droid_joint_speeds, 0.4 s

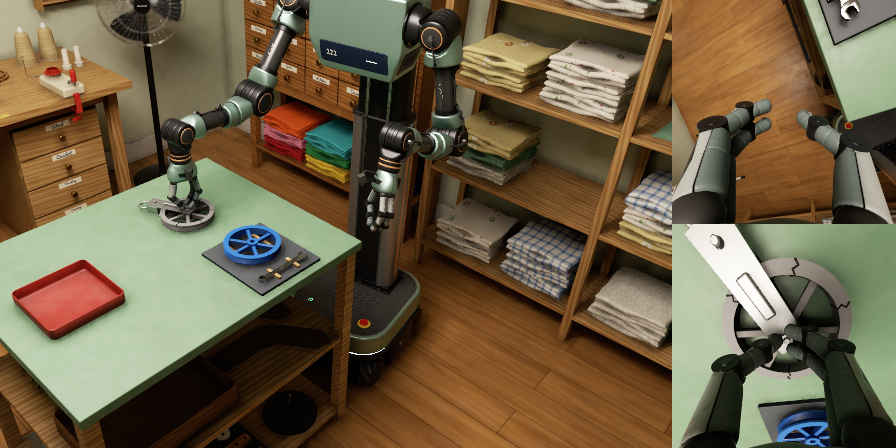R joints 28 7 67 6 -95 -167, 565 -296 53, 0 0 -100, -96 27 0, 2, tips 0 -10 145, 12 8 146, -12 10 146. L joints -8 12 125 10 -95 60, 441 272 137, 37 0 -93, -56 -80 -23, 27, tips 0 23 145, 12 -22 147, -12 -22 147. Torso joints 786. Base. Camera 1717 908 1087, -71 -42 -56, -53 85 4

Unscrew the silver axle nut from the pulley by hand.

[0.00, 0.00, 0.02, 0.00, -0.02, 1.46, 0.93, 0.000, -0.008, 0.001, 0.000, 0.010, 0.000, 0.000, 0.007, 0.000, 0.00, 0.00, 0.00, 0.00, 0.00, 0.00, 0.78, 0.000, 0.000, 0.000, 0.000, 0.000, 0.000, 0.000, 0.000, 0.000, 0.000, 0.000, 0.000, 0.000]
